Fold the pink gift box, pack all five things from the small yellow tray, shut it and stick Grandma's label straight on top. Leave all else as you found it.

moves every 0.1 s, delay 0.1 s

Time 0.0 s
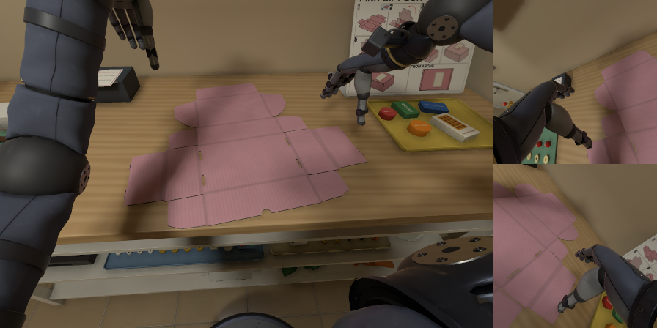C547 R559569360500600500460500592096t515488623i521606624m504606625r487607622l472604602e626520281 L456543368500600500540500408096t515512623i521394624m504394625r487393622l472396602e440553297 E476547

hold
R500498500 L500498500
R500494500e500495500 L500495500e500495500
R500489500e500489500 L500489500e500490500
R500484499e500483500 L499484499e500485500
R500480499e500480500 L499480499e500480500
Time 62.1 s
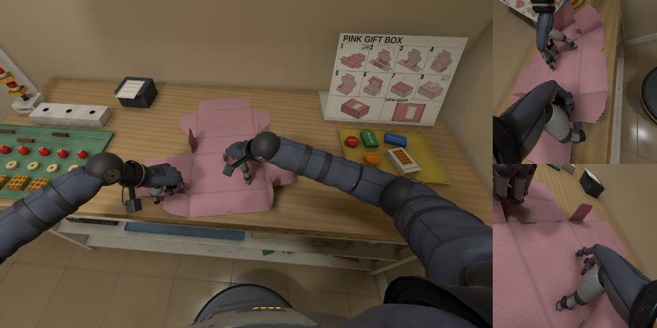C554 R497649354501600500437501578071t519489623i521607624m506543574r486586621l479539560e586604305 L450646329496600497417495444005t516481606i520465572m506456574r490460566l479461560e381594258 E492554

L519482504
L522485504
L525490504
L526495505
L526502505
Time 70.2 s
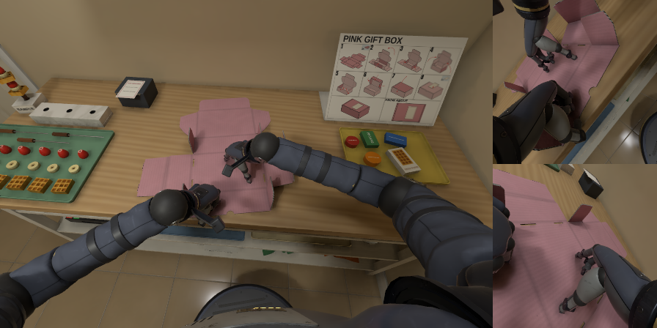C554 R497649355500600501437499578071t512488622i520604625m506543574r490580621l479539560e586605305 L478653319498600495458495409005t517481606i520465572m506456574r490460566l479461560e399613260 E492554

L499503506
hold
L499503505
L499500505
L499496505
L499491506
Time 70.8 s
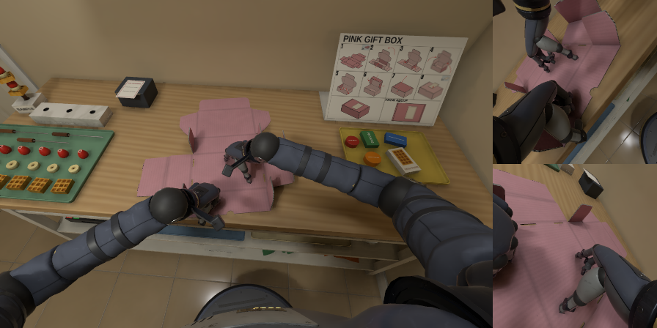C554 R497649355500600501437499578071t512487622i520604625m506543574r490580621l479539560e586605305 L478653320498600495458495409007t518482607i520465572m506456574r490460566l479461560e399613261 E492554

L498488507
L498486509
L498484511
L498482515
L498481518
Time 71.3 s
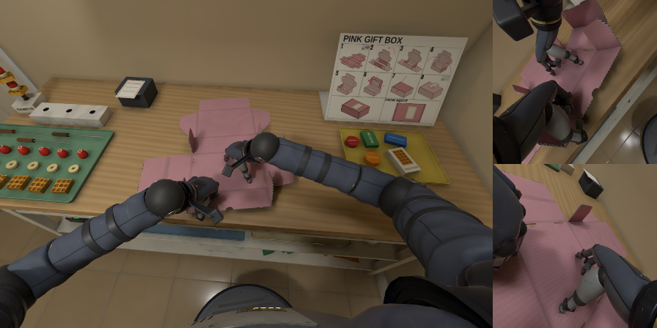C554 R497649355500600501437499578071t512487622i520604625m506543574r490580621l479539560e586605305 L478646322498600495458495409008t519483608i520465572m506456574r490460566l479461560e399611263 E492554

L498481521
L498484523
L497487525
L497490527
L497494528
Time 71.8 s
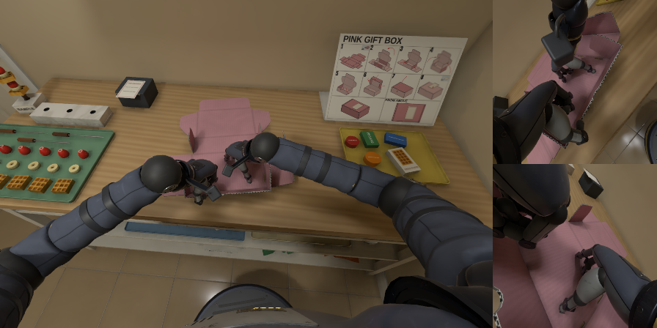C553 R497649355500600501437499578071t512488622i520604625m506543574r490580621l479539560e586605306 L477637330498600495458495409009t520484608i520465572m506456574r490460566l479461560e400608271 E492554

L497498527
L498501519
hold
hold
hold
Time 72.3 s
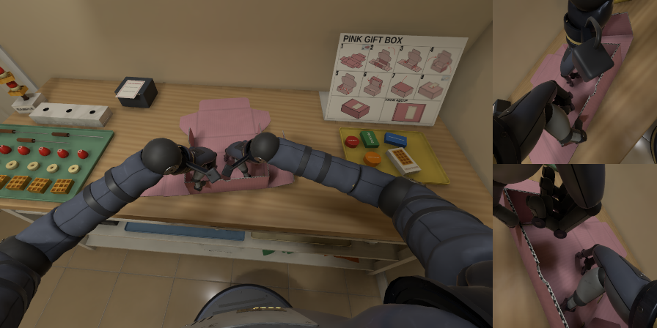C554 R497649355500600501437499578071t512488622i520604625m506543574r490580621l479539560e586605305 L477635337498600495458495409006t518482607i520465572m506456574r490460566l479461560e402606275 E492554

L497488505500501500500
L493473506500503500500
L483470508500509500500
L472478507499514500500
L466488507499517500500
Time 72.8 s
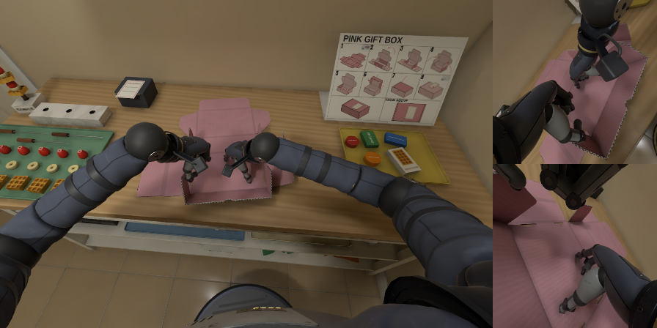C554 R496649354500600501437499578071t512487622i520604625m506543574r490579621l479539560e586605305 L471625339497600496450495414006t516481606i520465572m506456574r490460566l479461560e399602277 E492554

L464495507500517500500
L463499508500517500500
L462501508499517500500
L460505509499516500500
L457511511499514500500
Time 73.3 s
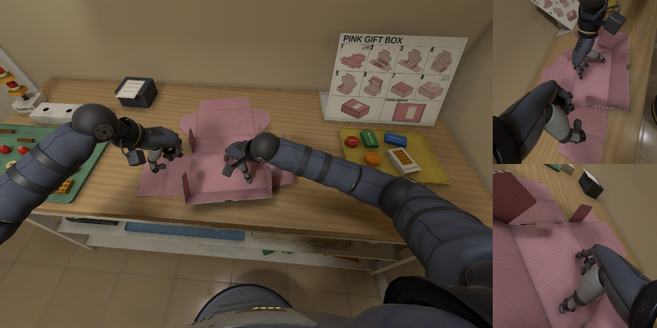C554 R497649355500600501437499578071t512487622i520604625m506543574r490579621l479539560e586605305 L451622341496600497425495434006t516481606i520465572m506456574r490460566l479461560e386592270 E492554

L457519513500509500500
L458527514
L459531514
L461532514499500500500
L467536512
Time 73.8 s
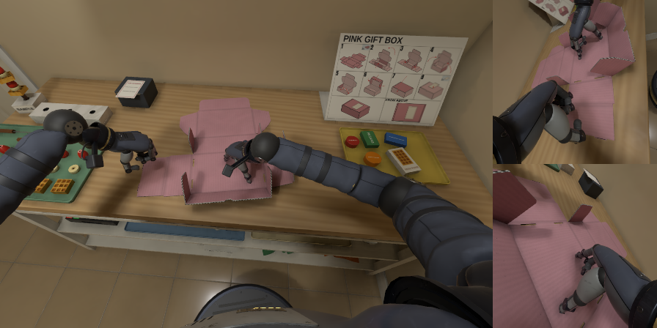C554 R497649355500600501437499578071t512487622i520604625m506543574r490579621l479539560e587605305 L429634347496600497419495442006t516481606i520465572m506456574r490460566l479461560e382591264 E492554

L475540510
L486538506
L496532504e505507500
L500523503
L501514503
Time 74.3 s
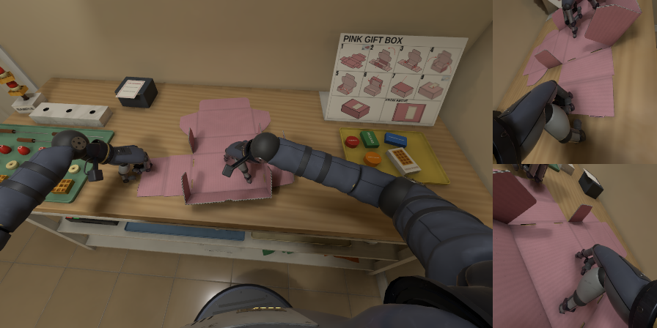C554 R497649354500600501437499578071t512487622i520604625m506543574r490579621l479539560e587605305 L420652349496600497419495442006t516481606i520465572m506456574r490460566l479461560e384595264 E492554

L503508502
L505505502
L507505503
L508505503
L508504503
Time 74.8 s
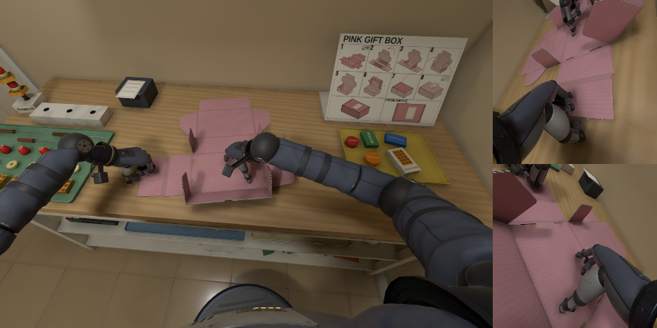C554 R497649355500600501437499578071t512488622i520604625m506543574r490579621l479539560e586605305 L421654350495600497419495442005t515481606i520465572m506456574r490460566l479461560e385596264 E492554

L507504503
hold
L504502502
L504499502
L503495502
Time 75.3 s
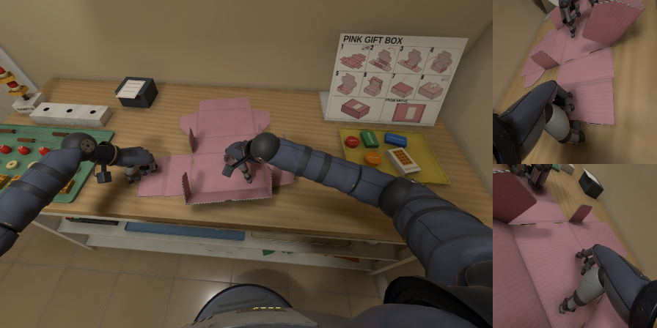C554 R497649355500600501437499578071t512487622i520604625m506543574r490579621l479539560e587605305 L423653350495600497419494442006t514482607i520465572m506456574r490460566l479461560e386596265 E492554

L504491503
L505488503
L508486503
L511484503
L515482504
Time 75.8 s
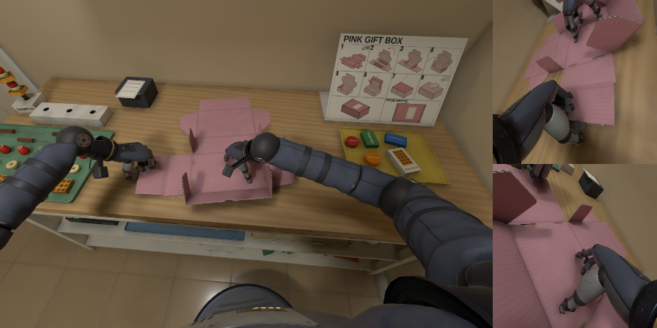C554 R497649355500600501437499578071t512487622i520604625m506543574r490579621l479539560e587605305 L424647350495600497419494442008t514483608i520465572m506456574r490460566l479461560e385595265 E492554

L519480504
L523482504
L527485505
L528489505
L529493505
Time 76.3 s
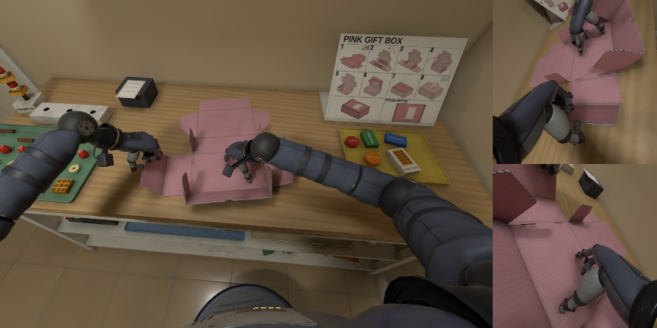C554 R497649355500600501437499578071t512487622i520604625m506543574r490579621l479539560e587605305 L433637351495600497418495442007t515483607i520465572m506456574r490460566l479461560e385593268 E492554

L529499505
L528503505
L526508505
L523513505
L522515505
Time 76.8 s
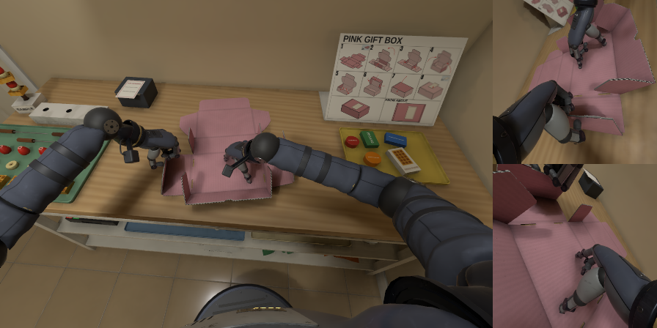C554 R497649355500600501437499578071t512487622i520604625m506543574r490579621l479539560e587605305 L447637352496600497418495442006t516481607i520465572m506456574r490460566l479461560e390595273 E492554

L521514504
L519515504
L517517504
L514519504
L512520504
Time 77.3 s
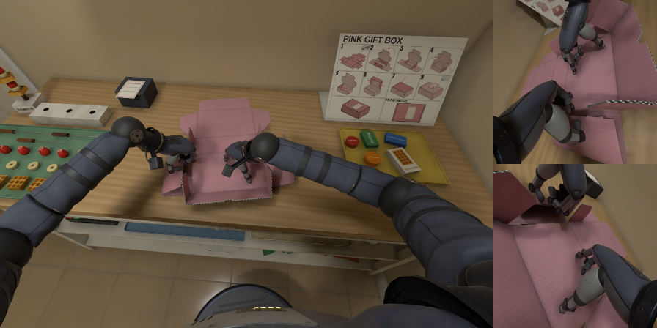C554 R497649355500600501437499578071t512487622i520604625m506543574r490579621l479539560e586605305 L457644353496600497418495442006t516481606i520465572m506456574r490460566l479461560e396599276 E492554

L507514503
hold
hold
hold
L488503502
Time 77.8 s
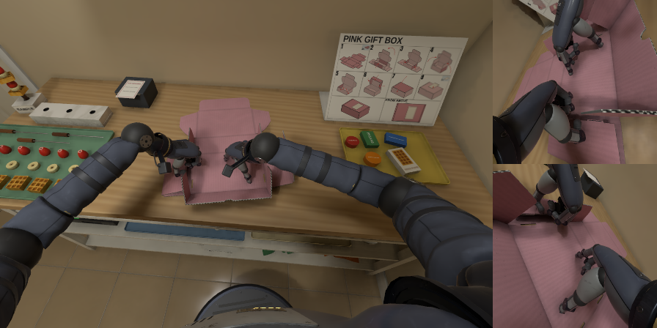C554 R497649355500600501437499578071t512487622i520604625m506543574r490579621l479539560e586605305 L460648353496600497419495442005t516481606i520465572m506456574r490460566l479461560e399602277 E492554

L475504501
L468505500
L468505499
L470506499e486493489
L473507500
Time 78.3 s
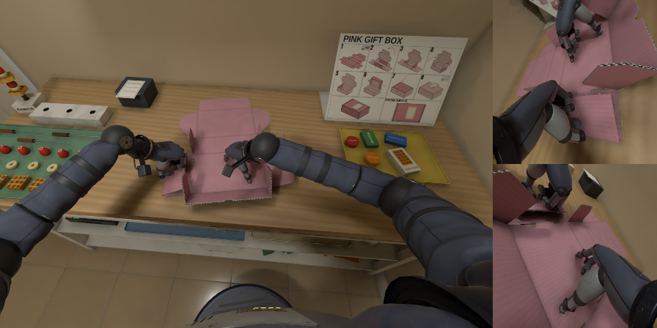C554 R497649355500600501437499578071t512487622i520604625m506543574r490579621l479539560e586605305 L446649352496600497419495442005t516481606i520465572m506456574r490460566l479461560e393600272 E492554

L482511501
L493515502
L502513503
L506508503
L507505503
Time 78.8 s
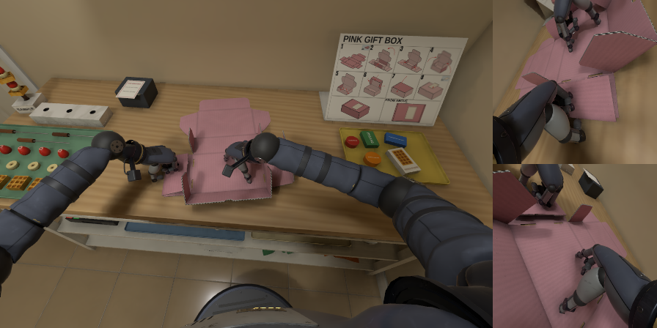C554 R497649355500600501437499578071t512488622i520604625m506543574r490579621l479539560e586605305 L441654352496600497419495442005t516481606i520465572m506457574r490460566l479461560e391599270 E492554

L508504503
hold
L504502502
L504499502
L504495503t502499500
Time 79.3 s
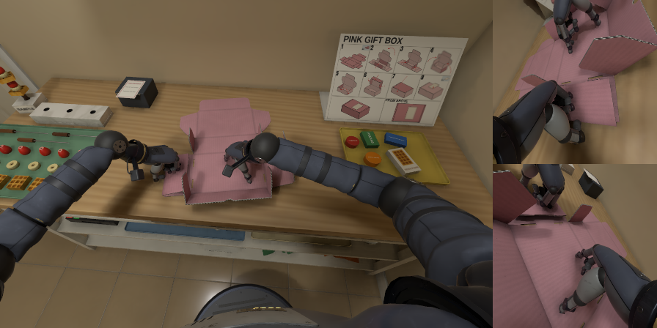C554 R497649355500600501437499578071t512487622i520604625m506543574r490579621l479539560e587605305 L442653352496600497419495442006t515482607i520465572m506456574r490460566l479461560e392600270 E492554

L504490503
L506487503
L508485503
L510484503
L512486504
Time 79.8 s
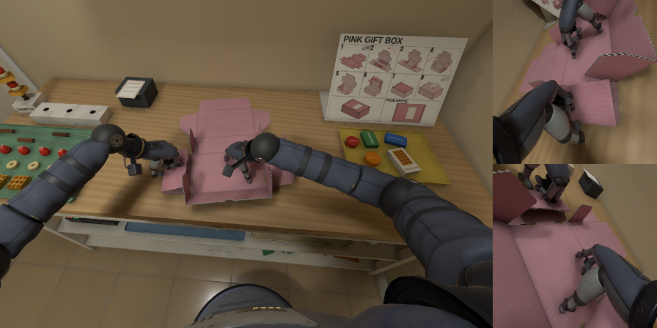C554 R497649355500600501437499578071t512487622i520604625m506543574r490579621l479539560e587605305 L444647352496600497419495442007t514482608i520465572m506456574r490460566l479461560e391598271 E492554

L513487504
L514488504
L514490504
L511495503
hold
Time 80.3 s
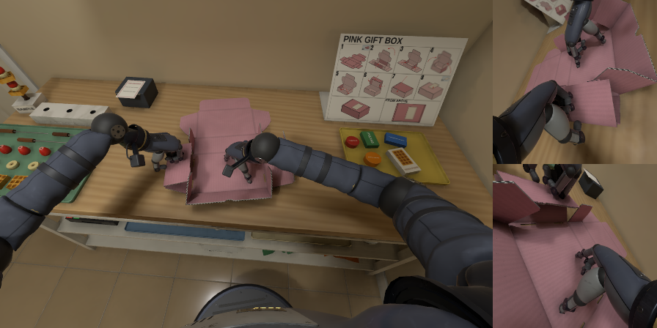C554 R497649355500600501437499578071t512487622i520604625m506543574r490579621l479539560e587605305 L448640352495600497419495442007t515483608i520465572m506456574r490460566l479461560e392596274 E492554

hold
hold
L502502503
R505523497 L493493502t501499500
R505525497496499498500 L485481501t500501500
L489467502500500500500t498503500i500499501
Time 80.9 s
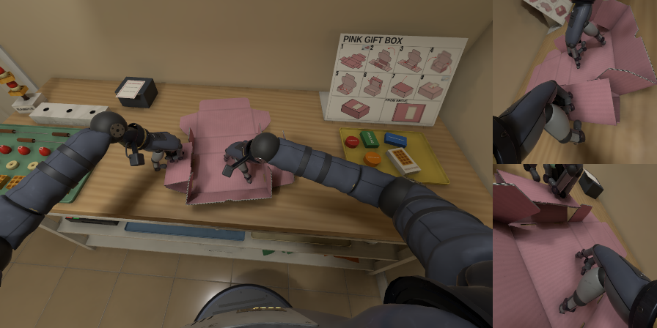C554 R497649354500600501437499578071t512487622i520604625m506543574r490579621l479539560e587605305 L447638352496600497418495442006t516482607i520465572m506456574r490460566l479461560e391596273 E492554

Rt503501501i502503499r496503501 L500460505500501501500t498504501i500498502
Rt507503501i503505498r495505501 L510466515501506504500t499507506i502488516
Rt508503501i505505498r495507501 L516478524502511507500t500510513i500470527
Rt510503501i507505498r494508501 L516492528502514509500t501518515i499471535
Rt511502501i508505498 L513500529502514510500t500522509i496465536
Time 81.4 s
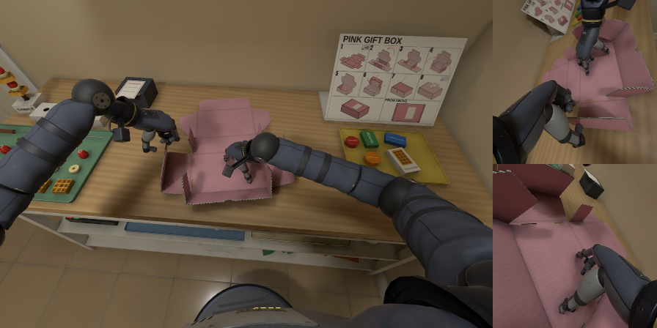C553 R497649355501600501437500577072t513487622i520605624m506543574r487580621l479539560e586605305 L448621357490600500414492449020t514490614i522453589m506456574r490460566l479461560e392589281 E492554

Rt510503501r497505501 L511504528502514509500t503516503i496463525
L511505528503514509500t501507500i496465510
L511505528503514509500t501503499
L511505527503514509500i499491498
L509505523503512508500
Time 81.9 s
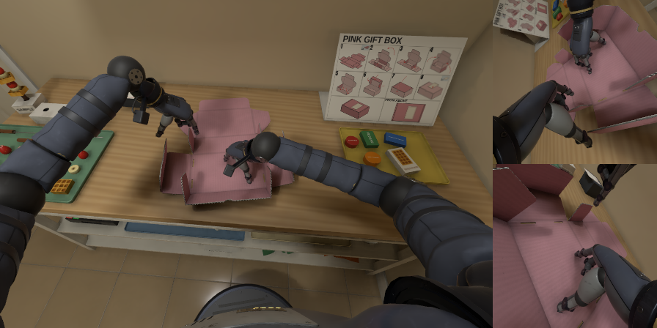C554 R497649355501600501436500577072t516488622i523606624m506543574r485583621l479539560e587605305 L454621370474596510406478473069t516511623i516398625m506456574r490460566l479461560e405583296 E492554

L506504519502509506500
L503503512
hold
L499503503500500500500
hold
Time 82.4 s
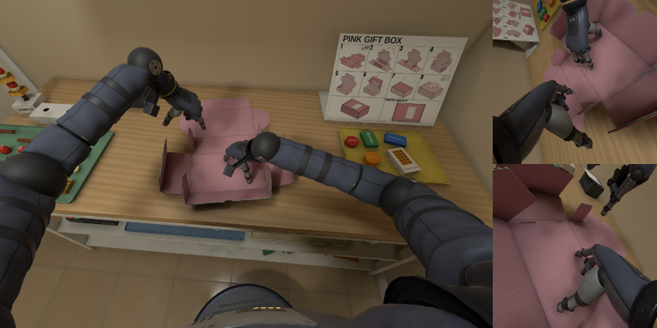C554 R497649355501600501436500577072t516488622i523606624m506543574r485583621l479539560e586605305 L457621378467593517406470485072t516513623i516395624m506456574r490460566l479461560e412580302 E492554

hold
hold
L498504504
hold
hold
hold
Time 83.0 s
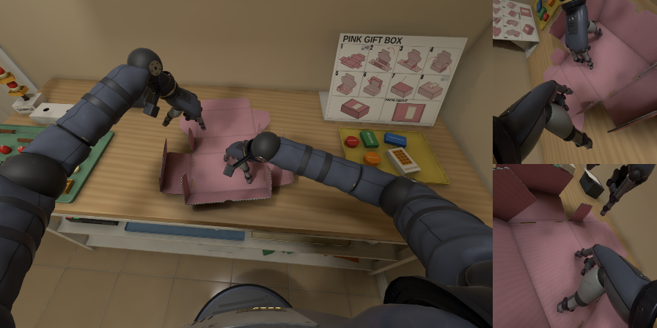C554 R497649355501600501436500577072t516488622i523606624m506543574r485583621l479539560e586605305 L456622378467593517406470485072t516513623i516395624m506456574r490460566l479461560e412580302 E492554

hold
Li500499500m500500502
Li502499500m499499515r500501505l500501501
Li504499500m498481538r499495531l502504516
Li505499500m498451546r495466553l499486542
Lm499442533r494444548l494450545
Lm500463512r497441523l492437525
Lm500482500r502470503l494452502
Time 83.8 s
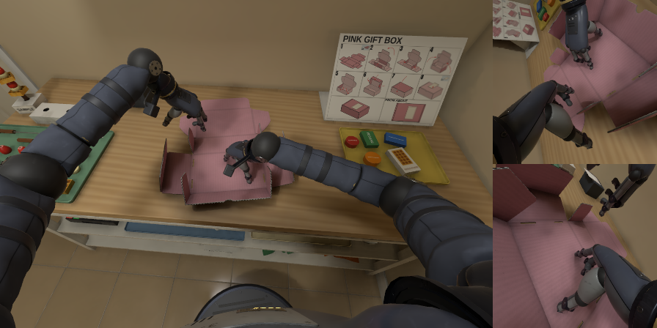C554 R497649355501600501436500577072t516488622i523606624m506543574r485583621l479539560e586605305 L456622378467593517406470485093t516513623i520396625m504414624r484432620l477447603e412580302 E492554

Lm500492499r503484497l499479494
Lr502492498l500492496
Ll500495497
hold
hold
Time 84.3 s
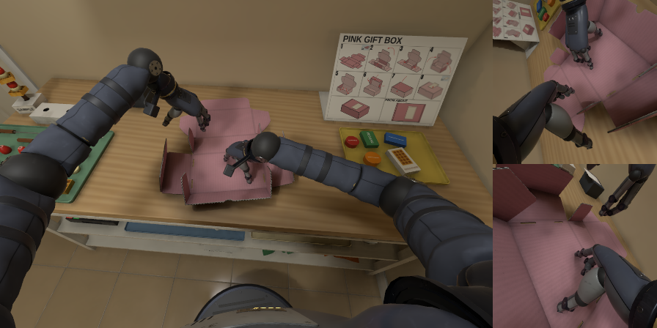C554 R497649355501600501436500577072t516488622i523606624m506543574r485583621l479539560e586605305 L456622378467593517406470485096t516513623i521396625m504394625r488393621l472398604e412580302 E492554

hold
Ll500498499
Lt499493502i500502501m500504501r500503500l500503502
L499508504t499484502i500511501m500512501r500512500l500510505
L499514504i500511500m500513500r500513500l500509504
L499517503t500495500i500509500m500511500r500511500l500504502
L499517503t500498500i500502500m500505500l500503501
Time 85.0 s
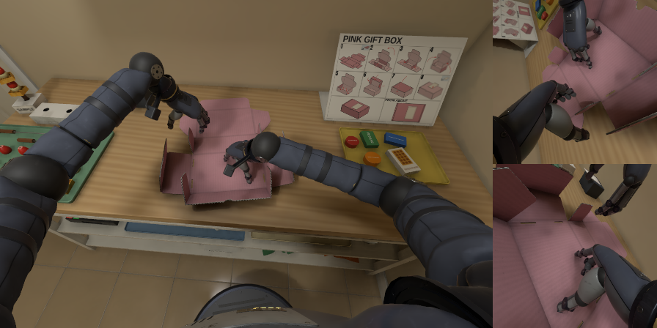C554 R497649355501600501436500577072t516488622i523606624m506543574r485583621l479539560e586605305 L456625378467593517406470485076t515498625i521407626m504406625r488405621l472407608e413581301 E492554

L499517503t500496500i500502500m500501500r500503500
L499517503t500499500i500500499m500501500l500501500
L499517504t500496500i500501500m500502500
L499517504t500501500m500501500
L499517503l501502501
